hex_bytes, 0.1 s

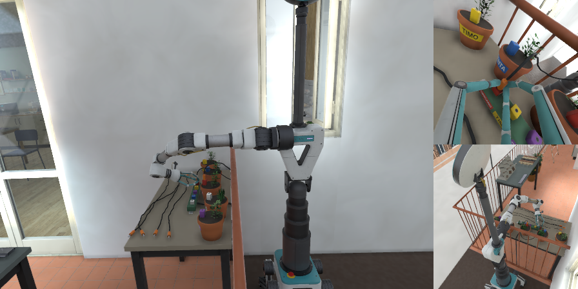R -172 679 1573, 79 45 42, 49 -5 -87, 5, tips 0 -19 196, 4 2 200, -2 2 199. Base. Camera 746, -2 27 96, 100 6 0

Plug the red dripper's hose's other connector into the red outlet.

80080080080080080093C800800800800800800800800800800800800
